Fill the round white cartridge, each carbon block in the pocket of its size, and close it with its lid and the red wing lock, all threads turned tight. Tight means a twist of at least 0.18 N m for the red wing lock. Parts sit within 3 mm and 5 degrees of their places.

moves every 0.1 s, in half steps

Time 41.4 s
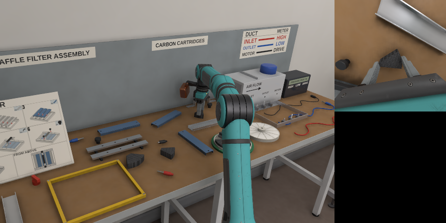C526 R552678624499600500464500407060

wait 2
R500478496
R502456496
R504416488500498500500
R509386474500496500500
R521382438500492500500
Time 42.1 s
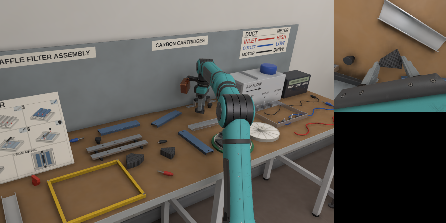C526 R553668623499600500465500406060

R534400399500490500500
R545436365500488500500
R552466345500488500500
R554486337500488500500
R554496335500486500500
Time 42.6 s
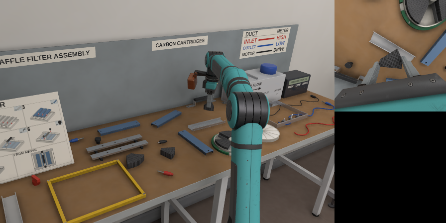C526 R561655598499600500472500404060

R556496335500486500500
R554498337498486500500
R556496337498486498500
R554498337498486498500
R554502335500486500500
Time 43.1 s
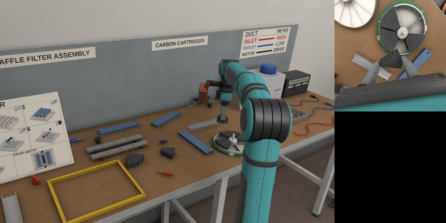C526 R573655565500600500482500402060

R554510339500488500500
R547540363500490500500
R536566393498492500500
R520578436
R511568468
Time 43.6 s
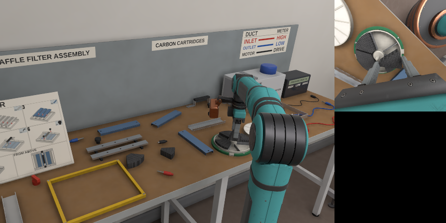C526 R582664539499600500489500401060

R504542488
hold
hold
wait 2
R500500498
R498504498
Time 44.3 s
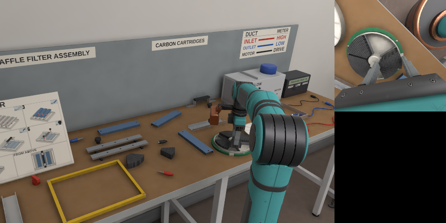C526 R582669538499600500489500401060

R498508498
R498510498
R500512498
R500512498
R500512498
